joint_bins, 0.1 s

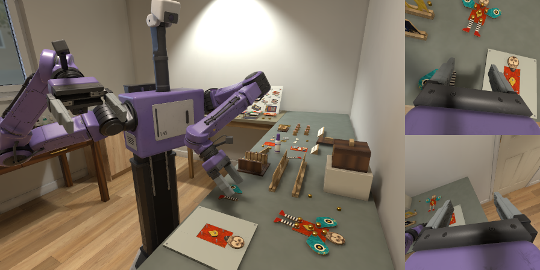R joints 143 106 83 135 61 89 -1, 430 -371 383, 87 12 -48, 13 -99 -1, 94. L joints 111 7 65 115 34 105 99, 453 10 89, 61 25 -75, 38 -92 1, 79. Torso joints 689. Base. Camera 897 -481 472, -74 60 -29, 64 77 -4

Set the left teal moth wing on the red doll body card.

128 128 128 128 128 128 128 255 129 134 126 142 126 133 137 213 128 128 128 128
